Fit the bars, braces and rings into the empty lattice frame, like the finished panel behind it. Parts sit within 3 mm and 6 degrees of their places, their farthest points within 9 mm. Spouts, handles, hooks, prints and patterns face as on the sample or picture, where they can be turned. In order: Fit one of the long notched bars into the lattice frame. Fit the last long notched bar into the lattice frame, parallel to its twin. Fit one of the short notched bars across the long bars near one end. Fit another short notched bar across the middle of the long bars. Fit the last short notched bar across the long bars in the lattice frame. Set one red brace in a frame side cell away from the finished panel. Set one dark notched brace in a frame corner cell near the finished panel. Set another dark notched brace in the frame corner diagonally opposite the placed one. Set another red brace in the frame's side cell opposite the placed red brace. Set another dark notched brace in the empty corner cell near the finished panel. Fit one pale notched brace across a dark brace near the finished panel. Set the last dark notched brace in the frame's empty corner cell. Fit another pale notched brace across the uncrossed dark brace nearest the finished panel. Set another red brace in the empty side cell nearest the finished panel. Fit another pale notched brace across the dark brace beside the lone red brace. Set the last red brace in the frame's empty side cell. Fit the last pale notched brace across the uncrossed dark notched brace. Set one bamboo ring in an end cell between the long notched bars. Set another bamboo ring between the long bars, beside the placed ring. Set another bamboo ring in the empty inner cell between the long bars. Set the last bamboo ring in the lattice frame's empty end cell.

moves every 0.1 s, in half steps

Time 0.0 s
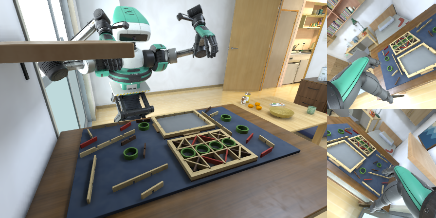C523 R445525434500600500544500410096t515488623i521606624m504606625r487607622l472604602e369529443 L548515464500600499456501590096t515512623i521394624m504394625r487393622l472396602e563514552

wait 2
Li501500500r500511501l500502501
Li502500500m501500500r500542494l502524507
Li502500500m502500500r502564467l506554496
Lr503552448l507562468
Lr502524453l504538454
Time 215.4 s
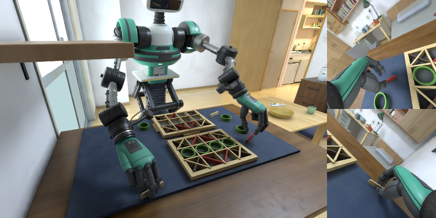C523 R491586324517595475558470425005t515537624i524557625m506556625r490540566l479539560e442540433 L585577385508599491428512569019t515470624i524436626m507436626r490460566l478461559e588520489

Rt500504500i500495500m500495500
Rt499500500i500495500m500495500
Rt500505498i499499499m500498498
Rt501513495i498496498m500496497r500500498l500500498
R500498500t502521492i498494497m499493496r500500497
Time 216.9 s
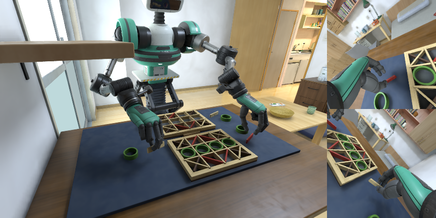C523 R492574357512597477573475436000t515540624i523555625m506553625r490541558l479540552e422551448 L585577385508599491428512569019t515470624i524436626m507436626r490460566l478461559e588520489

R506502604502484509500
R505500605502482509500
R505500605501482507500r500502499l500501499
R506500604501484507500
R505500602499484508500
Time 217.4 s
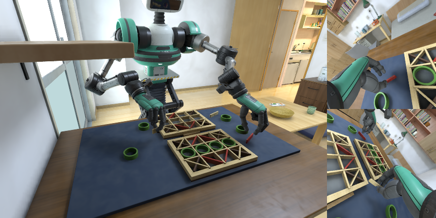C523 R494575382509597478582480446000t515540624i523555625m506553625r490543556l478541551e409553460 L585577385508599491428512569019t515470624i524436626m507436626r490460566l478461559e588520489

R505500602499484508500
R503500604498484507500
R505500605500482506500
R505500605501482507500
R505502600499484508500e478496538
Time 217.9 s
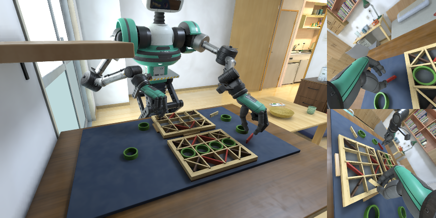C523 R495575413505597478591486461000t515540624i523555625m506553625r490543556l478542551e399551471 L585577385508599491428512569019t515470624i524436626m507436626r490460566l478461559e588520489

R503510580498488507500
R504516555498492504500
R501512528
hold
R500500500
hold
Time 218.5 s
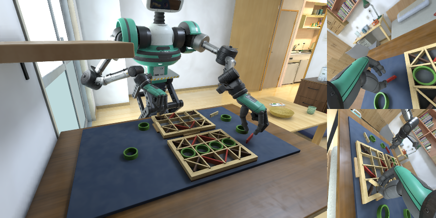C523 R495577423504597477593488466000t515540624i523555625m506553625r490543556l478542551e397551477 L585577385508599491428512569019t515470624i524436626m507436626r490460566l478461559e587520489

R502502499503498500500
R503504497505496503500
R503508497507496508500t501518493
R503510500505498506500
R502510499
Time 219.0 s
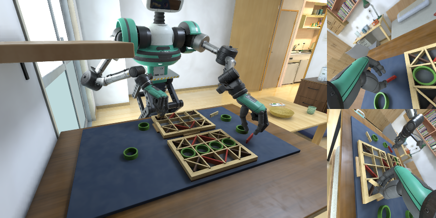C523 R496579423501598480594493468000t515539624i523555625m506553625r490543556l478542551e398552474 L585577385508599491428512569019t515470624i524436626m507436626r490460566l478461559e587520489

R500508500
R500506503
R502504506
R504502505503500500500
R501502502510500496500
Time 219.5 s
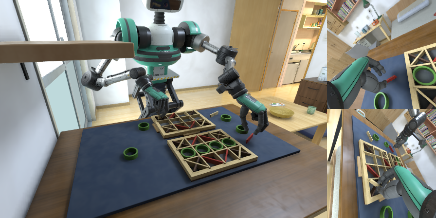C523 R496581423501598482594493468000t515539624i523555625m506553625r490543556l478542551e399552474 L585577385508599491428512569019t515470624i524436626m507436626r490460566l478461559e587520489

R497504497516500491500
R498508494519500488500
R498508494519500491500
R499506496512500495500
hold
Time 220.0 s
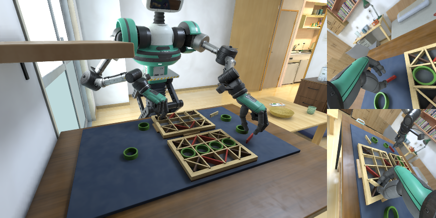C523 R496582423508600496594491466000t515539624i523555625m506553625r490543556l478542551e398551473 L585577385508599491428512569019t515470624i524436626m507436626r490460566l478461559e587520489

hold
R500502500t501514495i499494498m500494497
R500500500t500505498i500498499m500498499
Rt500499500i500501500m500501500
Rt500499500i500501500
Rt500498500i500502500m500502500
Rt500498500i500503500m500502500
Rt500497500i500504500m500503500
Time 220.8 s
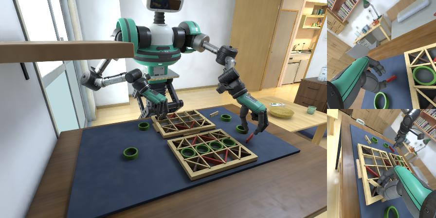C523 R496582423508600496594491466004t515536624i524556625m506555625r490543556l478542551e398551473 L585577385508599491428512569019t515470624i524436626m507436626r490460566l478461559e588520489

Ri500504500
R500496500t500499500
R500480500
R498468501501500502500i500499500m500502500r500499502l500499501
R497476505505504509500t500499500i500499501r500498506l501498505
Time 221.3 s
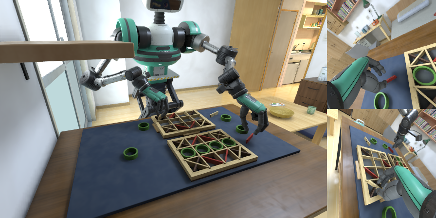C523 R496578423507600497594492466010t515534624i524560625m506558625r490543556l478541551e398551472 L585577385508599491428512569019t515470624i524436626m507436626r490460566l478461559e588520489

R495488510506510516500i500500501m500502500r500499504l500499504
R493496514507512520500r500497504l501498504
R493498514507512520500r500498504l500499504
R497504508506508513500l501499504
R498512504l500501503
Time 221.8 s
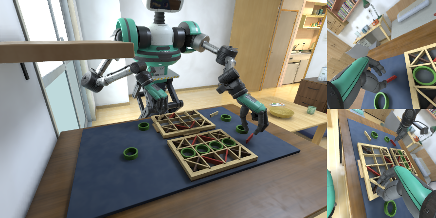C523 R494577426493600503590508458012t515533624i524560626m506560625r490539564l478539558e402552467 L585577385508599491428512569019t515470624i524436626m507436626r490460566l478461559e587520489

R498514501r500500502l501500502
R498514501l500500501
R498514501r500501501
R498516501i501502500r500501501
R500518500
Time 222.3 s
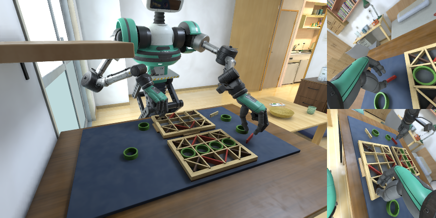C523 R493581426493600503590508458011t515533624i523559625m506560625r490540565l478539560e401552469 L585577385508599491428512569019t515470624i524436626m507436626r490460566l478461559e587520489

R498516501i501503500
R498512501
Ri501504502m500502501
hold
Ri501505502
Ri501506502
Rm501503501
R500512500i501507502
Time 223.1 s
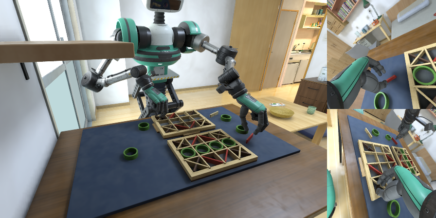C523 R494581426493600502590507457011t515533624i523558624m506560625r490540566l478539560e401552469 L585577385508599491428512569019t515470624i524436626m507436626r490460566l478461559e587520489

Ri501507503m501503502
Ri501508503
hold
Ri501509503m500504502
R497510500i501510502
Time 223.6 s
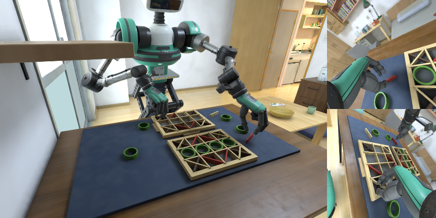C523 R494581426493600502590507458011t515533624i523558625m507560625r490540566l478539560e401552469 L585577385508599491428512569019t515470624i524436626m507436626r490460566l478461559e587520489

R497500500i502510502
R497488497t500498500i502512502m500505501
R495474483500496500500t500492500i501516501m500511500
R488466465499492498500t500487500i499510499m500513499
R479476443499486498500t500483500i499510498m500514499
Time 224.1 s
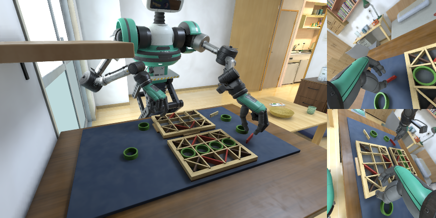C523 R492576421493600502592507461036t515524624i524576626m507573626r490540566l478539560e401551465 L585577385508599491428512569019t515470624i524436626m507436626r490460566l478461559e588520489

R472488423497480497500t500483500i499509498m500513499e500484470
R469496413499478496500
R469498413499478496500i500503500
R469500413499480496500
R469500413499480496500
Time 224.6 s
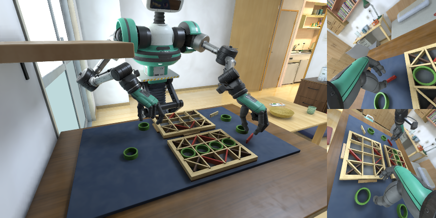C523 R484575397496600500598504480059t515510624i524583625m507584625r490540566l478539560e403546456 L585577385508599491428512569019t515470624i524436626m507436626r490460566l478461559e588520489

R469500413497478497500
R469500413497478497500
R470500415499478496500
R470500415499478496500
R469500413499480496500
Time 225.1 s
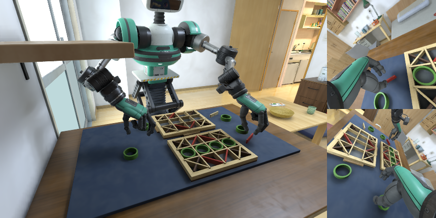C523 R477575376499600500600501498059t515510624i524583625m507584625r490540566l478539560e411542444 L585577385508599491428512569019t515470624i524436626m507436626r490460566l478461559e588520489

R470502417499480498500
R474510435499484498500
R482518455499490498500
R490514477499494498500
hold
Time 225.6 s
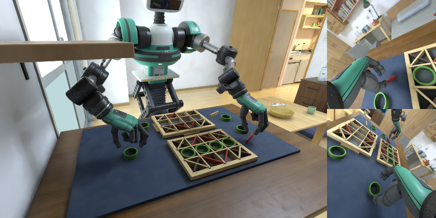C523 R471578361502600500599498511059t515510624i524583625m507584625r490540566l478539560e421536434 L585577385508599491428512569019t515470624i524436626m507436626r490460566l478461559e587520489

hold
hold
L500510500
L500522500
L500528500
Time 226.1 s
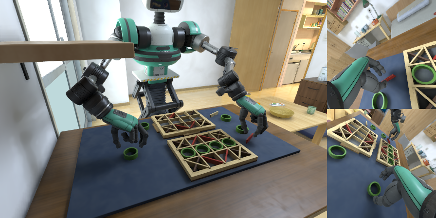C523 R471578361502600499599498511059t515510624i524583625m507584625r490540566l478539560e421536434 L585580385508599491428512569019t515470624i524436626m507436626r490460566l478461559e587521488

L500524500
L498520501
L498516501t500497500i499504499m500504499
L500510500t500495500i499507499m500506499
L500504500m500506500
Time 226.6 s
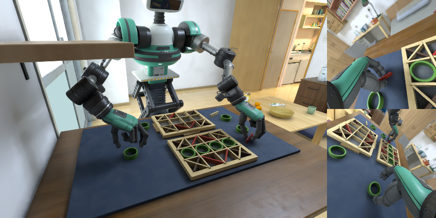C523 R471578361502600499599498511059t515510624i524583625m507584625r490540566l478539560e421536434 L585585385508599491428512569014t515468624i524439625m507439625r490460566l478461559e585523488

Lt500496500i500504500m500505500
Lt500496500i500504500m500505500
Lt500496500m500506500
Lt500496500i500504500m500505500
Lt500500499i500504500m500501500
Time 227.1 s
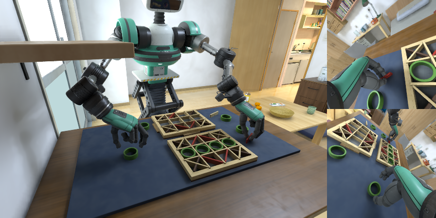C523 R471578361502600499599498511059t515510624i524583625m507584625r490540566l478539560e421536434 L585585385508599491428512569002t515463625i524445625m507446626r490460566l478461559e585523488

Lt500500499
L501498502t501491498i499502499m499505498r500500499
L501480502t502483495i499504498m499509496r500500497l501499498
L498462501t503477492i498507497m499511495
L487458509500508500500t502480492i498509496r500500497l501499497e521480508
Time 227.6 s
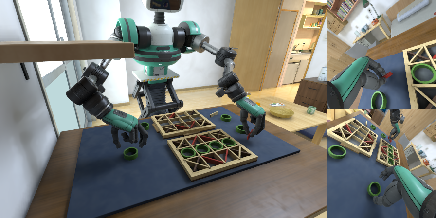C523 R471578361502600499599498511059t515510624i524583625m507584625r490540566l478539560e421536434 L585581385508599491428512569000t515461624i524446625m507447626r490460564l479460558e587522489

L474464522500516500500t502480492i498510496m499511494r500500497e531482520
L459470536498526501500l500500498e540490534
L443476547498534501500r500500497l500500498e544496544
L436486554500538503500e540498545
L434494553498540504500t501480492r500499497l500499498e536500543
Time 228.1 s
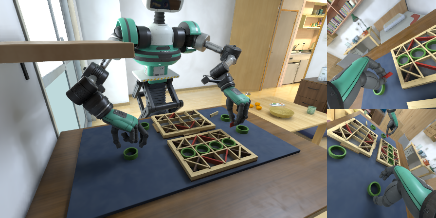C523 R471578361502600499599498511059t515510624i524583625m507584625r490540566l478539560e421536434 L571573396505599487451513586000t516461624i524446625m508447626r490460560l479460554e597519498

L436500551498540504500e530500540
L434504553498538504500r500499498l500499498e525500537
L436500551501538504500
L436500554501540504500
L436500554501540504500r500499499l500499498
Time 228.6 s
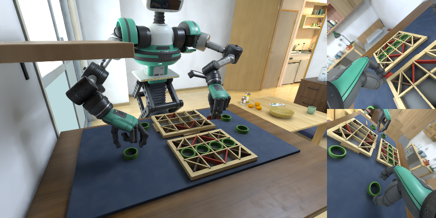C523 R471578361502600499599498511059t515510624i524583625m507584625r490540566l478539560e421536434 L555573409498599486480513597000t516461624i524446625m508447626r490459557l478459552e603519507

L436500551500540506500
L436500548500538506500
L436500551500538503500r499499499e510490515
L434500553501540504500
L436500551501540504500
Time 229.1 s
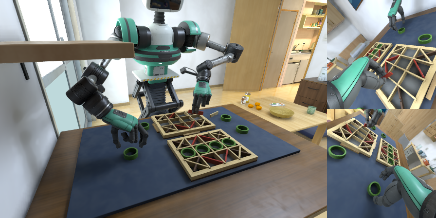C523 R471578361502600499599498511059t515510624i524583625m507584625r490540566l478539560e421535434 L535574424489599488520513597000t516461624i524446625m508447626r490458556l478458551e606518512

L437502550501538504500
L439504549501536504500
L451512538503530503500
L466518528501522502500
L482512513
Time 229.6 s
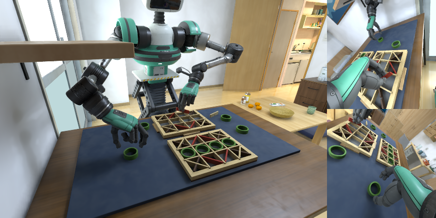C523 R471578361502600499599498511059t515510624i524583625m507584625r490540566l478539560e421535434 L522577434485599493544513589000t516461624i524446625m508447626r489458556l478458551e606518512

L494504505
hold
hold
L502502499503502497500
L502506499506504495500
L499510498505502496500e497492484
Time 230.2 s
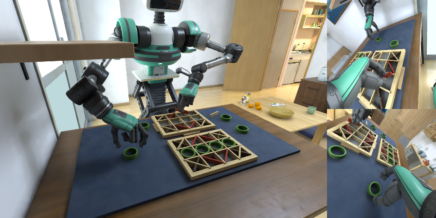C523 R471578361502600499599498511059t515510624i524583625m507584625r490540566l478539560e421535434 L522577434486599495546511588000t516461624i524446625m508447626r489458556l478458551e605518511

L500510500
L504506499
L506502498499500498500
L502504499496500493500
L497506503494500487500
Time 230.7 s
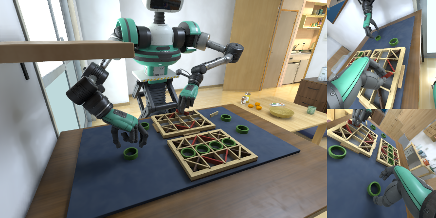C523 R471578361502600499599498511059t515510624i524583625m507584625r490540566l478539560e421536434 L523579434489599495546510588000t516461624i524446625m508447626r489458556l478458551e605518510

L497508503494500487500
L498508501495500488500
L498506501
L500504500
hold
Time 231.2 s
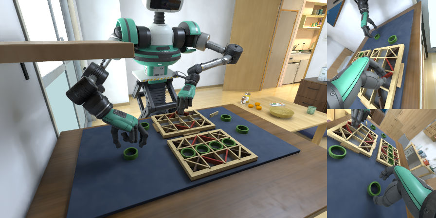C523 R471578361502600499599498511059t515510624i524583625m507584625r490540566l478539560e421536434 L522581434497600491547509588000t516461624i524446625m508447626r489458556l478458551e604519508

hold
L500506500
L500512500
L501516502500500503500
L501514502
